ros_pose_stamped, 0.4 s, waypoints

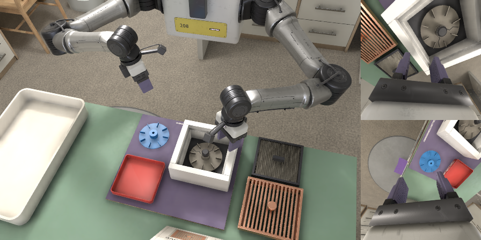R 423 -111 230, 2 22 -98, 76 64 16, 66. L 533 207 144, 14 -5 -99, -66 -75 -5, 47. Base. Camera 1107 296 1062, -54 -23 -81, -29 95 -8
right_pose: {position: {x: 0.4234, y: -0.1114, z: 0.2296}, orientation: {x: -0.414, y: -0.903, z: -0.104, w: 0.039}}
right_gripper: {position: 0.0660}
left_pose: {position: {x: 0.5332, y: 0.2068, z: 0.1440}, orientation: {x: 0.932, y: -0.354, z: 0.073, w: 0.001}}
left_gripper: {position: 0.0469}
base: {forward: 0.0000, left: 0.0000, turn_left: 0.000}

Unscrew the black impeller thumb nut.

right_pose: {position: {x: 0.4233, y: -0.1115, z: 0.2295}, orientation: {x: -0.414, y: -0.903, z: -0.105, w: 0.039}}
left_pose: {position: {x: 0.5498, y: 0.1367, z: 0.1342}, orientation: {x: 0.873, y: -0.488, z: 0.001, w: 0.001}}
base: {forward: 0.0001, left: 0.0001, turn_left: 0.000}
